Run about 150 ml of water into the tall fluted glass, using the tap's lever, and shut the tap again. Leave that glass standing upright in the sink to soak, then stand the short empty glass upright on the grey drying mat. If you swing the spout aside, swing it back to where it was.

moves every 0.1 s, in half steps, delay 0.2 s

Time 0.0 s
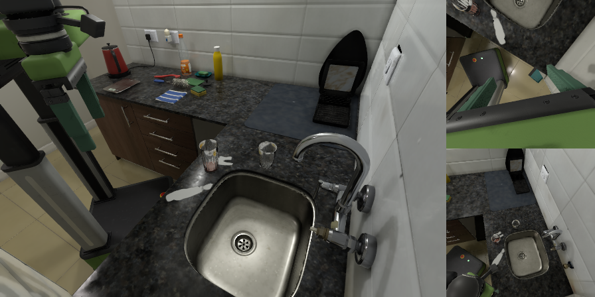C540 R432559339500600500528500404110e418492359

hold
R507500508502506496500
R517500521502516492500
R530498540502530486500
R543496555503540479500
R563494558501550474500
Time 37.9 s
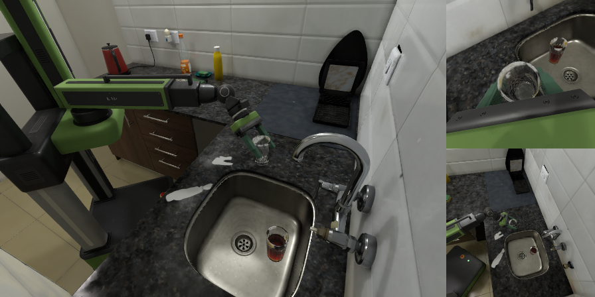C540 R535629395552562442425500434064e475587438

R542500575
R552500591
R557500604
R561498610
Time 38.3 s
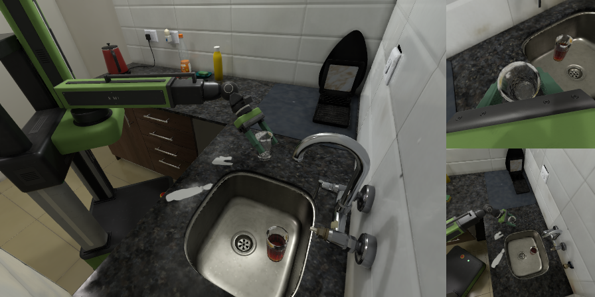C540 R538629402552562441425500434064e480588445

R562500613
R562500613
R564500614
R562500613
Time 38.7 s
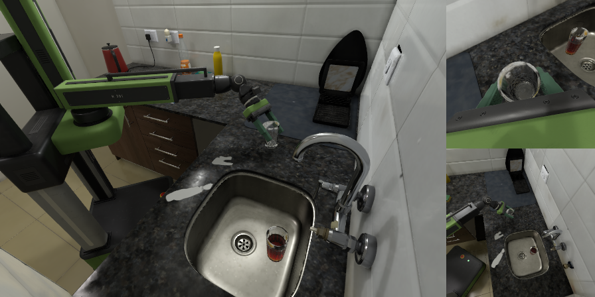C540 R550629422552561441425500434064e490588461

R562500613
R562500613
R563502611502500501500
R559508601505500503500
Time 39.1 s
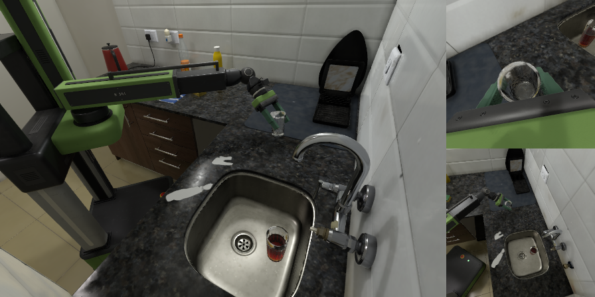C540 R560629439552561441425500434064e501588478

R553516585508500506500
R541524559511498510500
R529528538513498510500
R516524518511498510500
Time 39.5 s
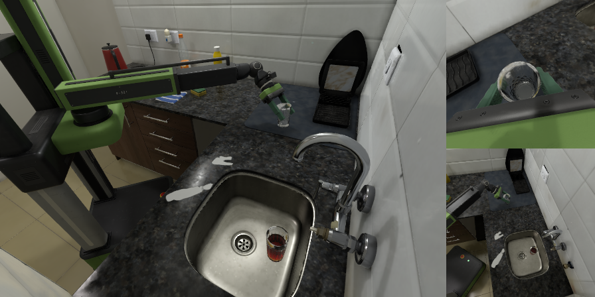C540 R571630459551563442425500434064e513588493

R508516506510500507500
R502508501
hold
hold
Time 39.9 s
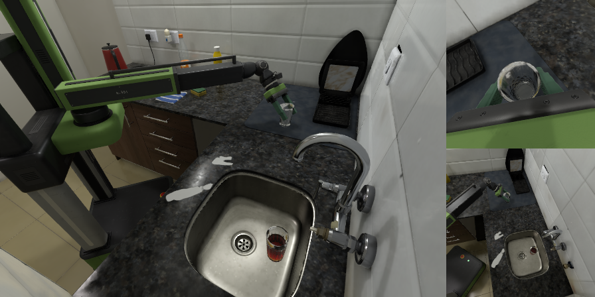C540 R575634464548570446425500434064e519588495

hold
hold
R500500500
R500502500500500500540
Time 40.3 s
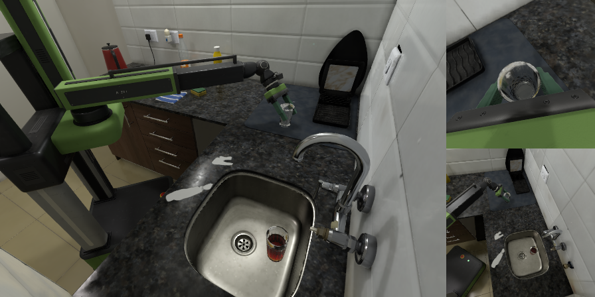C540 R575635464547571447425500434064e520587494

R500502500500500500540
R500502500500500500538
hold
R500500500498500499500
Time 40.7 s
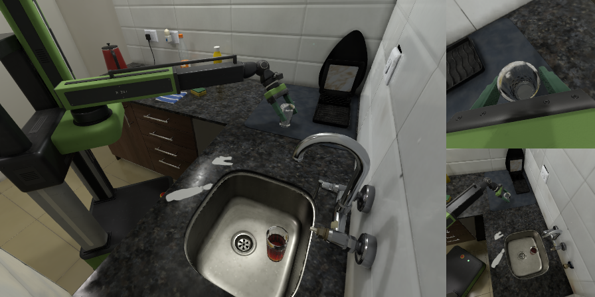C540 R575635464547571447425500434086e520587494

hold
R498494504496500498500
R493484510494500495500
R485470517487500490500
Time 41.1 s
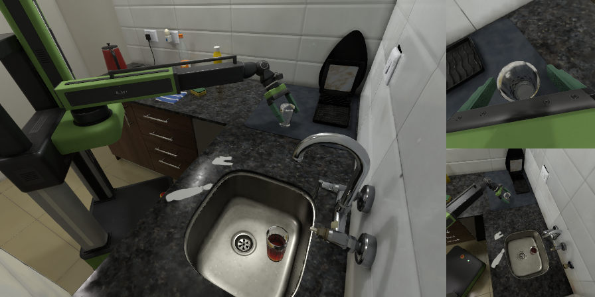C540 R575635464547571447425500434109e520588494

R477458525483500483500
R472446531478500481500
R468436536475500477500
R468434536475500477500
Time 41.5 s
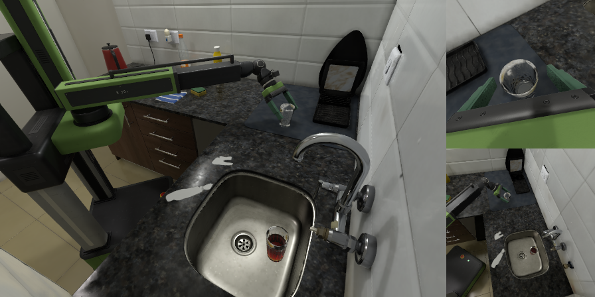C540 R573631467551565443425500434109e515588499

R469436534477500478500
R476442528480500482500
R481452522483500485500
R486466516489500490500
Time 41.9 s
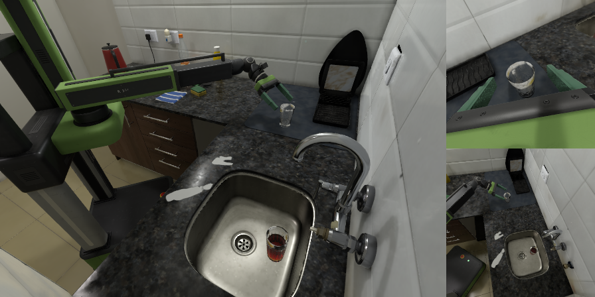C540 R568620473558549435425500434109e505588509

R492482507494500495500
hold
hold
hold
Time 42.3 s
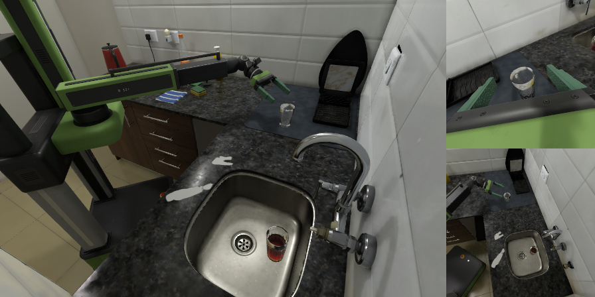C540 R565614476561539431425500434109e501588513

hold
hold
hold
hold
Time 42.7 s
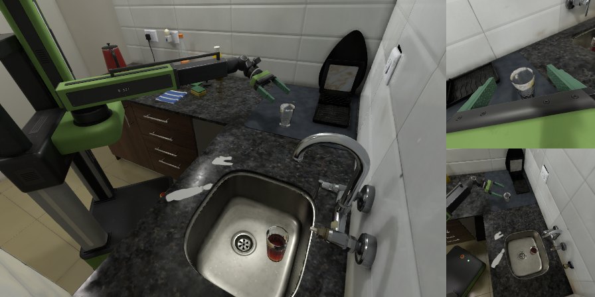C540 R565614476561539431425500434109e500588513

hold
hold
hold
hold
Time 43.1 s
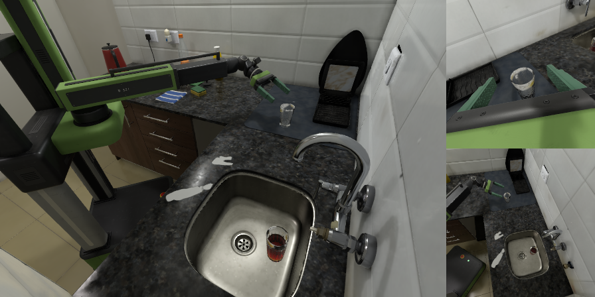C540 R565614476561539431425500434109e500588513

hold
hold
hold
hold
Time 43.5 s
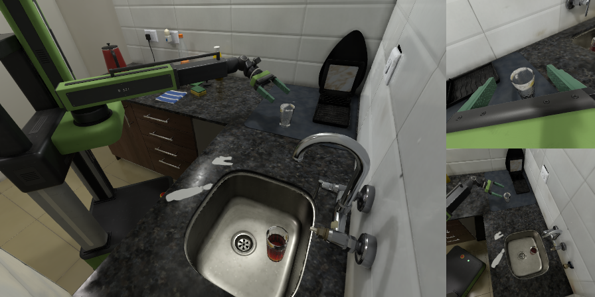C540 R565614476561539431425500434109e500588513

hold
hold
hold
hold
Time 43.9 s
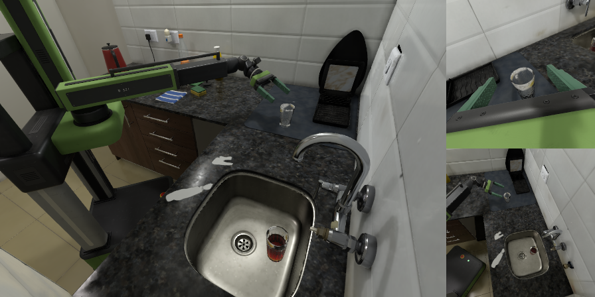C540 R565614476561539431425500434109e501588513

done
